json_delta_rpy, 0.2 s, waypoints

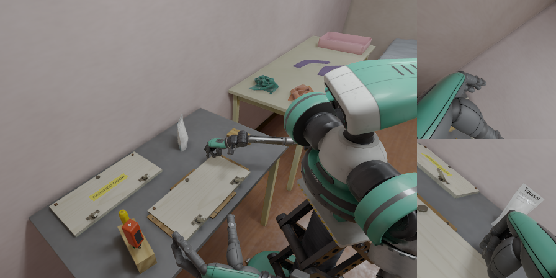R 339 -524 67, 35 -13 -93, 76 -54 36, 0, tips 21 44 81, 17 49 125, 6 44 74, -10 41 66, -22 39 60. L 487 174 508, 14 -99 8, -99 -14 1, 96, tips 15 12 123, 21 -106 124, 4 -106 125, -13 -107 122, -28 -104 102. Base. Camera 530 468 970, -15 -77 -61, -98 21 -3

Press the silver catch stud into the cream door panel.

{"right": {"position": {"x": 42.8, "y": 32.4, "z": 0.7}, "rotation": {"roll": 0.4, "pitch": 0.3, "yaw": 6.5}, "thumb": {"thumb_x": 0.0, "thumb_y": 0.1, "thumb_z": 0.0}, "index": {"index_x": 0.0, "index_y": -1.5, "index_z": -0.1}, "middle": {"middle_x": 0.0, "middle_y": 0.0, "middle_z": -0.1}, "ring": {"ring_x": -0.1, "ring_y": -0.6, "ring_z": 0.6}, "little": {"little_x": 0.0, "little_y": 0.0, "little_z": -0.1}}, "left": {"position": {"x": 1.1, "y": -0.9, "z": -0.6}}}
